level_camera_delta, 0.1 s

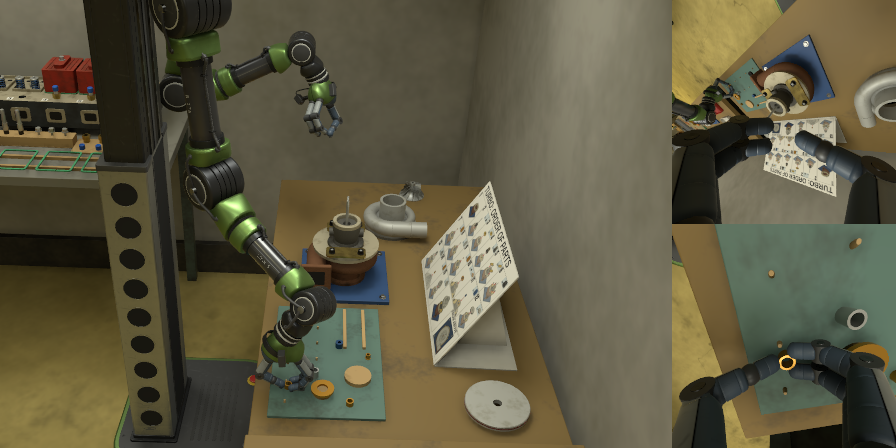R -57 1183 1210, 9 100 0, 100 -9 0, 6, tips 0 -12 128, 12 12 130, -12 11 130. L 10 861 1807, 13 81 -58, 60 40 69, 21, tips 0 19 129, 12 -18 131, -12 -19 130. Base. Camera 1184, 2 53 85, 100 -4 0

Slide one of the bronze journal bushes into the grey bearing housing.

R500499500500500500494t500503498i500497498m500497499 L500500500500500500501t500500500i500499500m500500500 B500500500
